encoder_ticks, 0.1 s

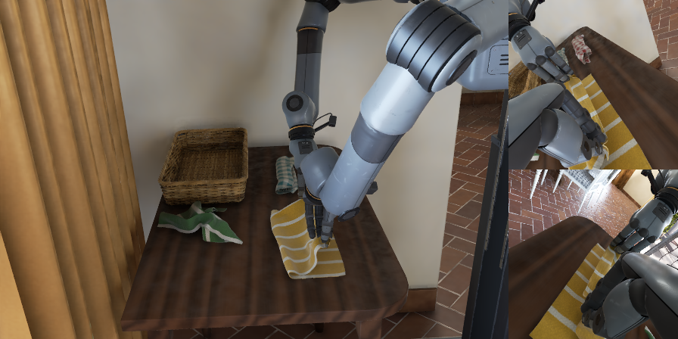R joints 73 57 -126 104 -15 10 66, 381 -84 76, 0 0 -100, -6 100 0, 0, tips 16 35 122, 23 44 122, 6 48 125, -13 47 121. L joints 70 60 -124 104 -20 12 69, 378 105 73, -2 1 -100, 3 100 0, 0, tips 13 -37 124, 23 -45 123, 6 -50 125, -13 -48 121. Torso joints 763. Base. Camera 538 1063 648, -1 -92 -40, -100 3 -4
2881,2691,615,3234,1876,2164,2800,0,16,35,122,23,44,122,6,48,125,-13,47,121,2850,2731,636,3229,1824,2185,2834,0,13,-37,124,23,-45,123,6,-50,125,-13,-48,121,763,0,0,2048

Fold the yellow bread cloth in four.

2851,2679,625,3227,1872,2146,2789,0,19,52,116,22,36,119,6,41,122,-13,48,121,2816,2730,646,3224,1819,2173,2815,0,21,-71,108,22,-30,115,6,-38,119,-13,-48,120,763,0,0,2048
